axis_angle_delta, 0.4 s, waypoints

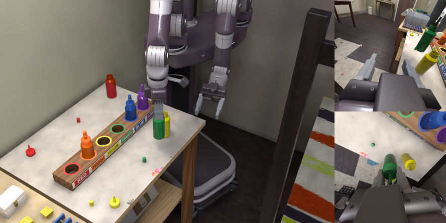R 305 -448 166, 0 0 -100, -84 54 0, 33. L 347 -252 95, 52 -82 -26, -84 -54 0, 68. Base. Camera 1146 -1083 997, -61 49 -62, 63 78 0

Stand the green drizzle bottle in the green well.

right position: -14.3 -7.9 0.4; rotation: 0.01 0.02 -1.00 25.8; gripper: 2.3
left position: -0.1 0.0 0.0
base: 0.0 0.0 0.0
